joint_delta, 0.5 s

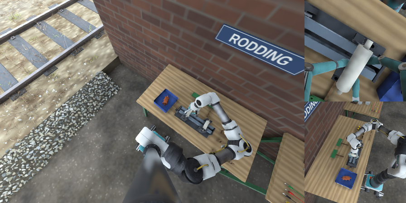R joints 72 40 -76 106 -103 96 154, 453 -93 155, 0 0 -100, 0 100 0, 41, tips 0 -22 200, 25 15 199, -24 15 200. Torso joints 470. Base. Camera 23 27 1119, 28 22 -93, 61 -79 0

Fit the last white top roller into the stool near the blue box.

R477501489492477477497485t500507498i499497499m501496500 B500500500
